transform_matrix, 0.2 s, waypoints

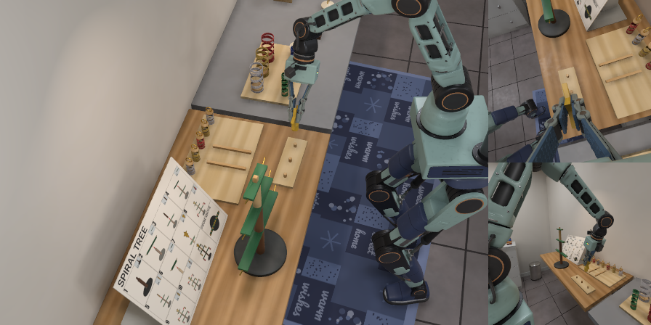R 475 -34 992, 13 40 -91, 96 -29 1, 9. Base. Camera 540 1231 2435, 5 -60 -80, -100 -2 -5
matrix: 0.258 0.957 0.131 0.475 0.869 -0.289 0.401 -0.034 0.422 0.010 -0.907 0.992; gripper: 0.009
base: 0.000 0.000 0.000

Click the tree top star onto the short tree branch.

matrix: 0.257 0.958 0.127 0.486 0.868 -0.287 0.405 0.021 0.425 0.006 -0.905 1.085; gripper: 0.000
base: 0.000 -0.001 0.000
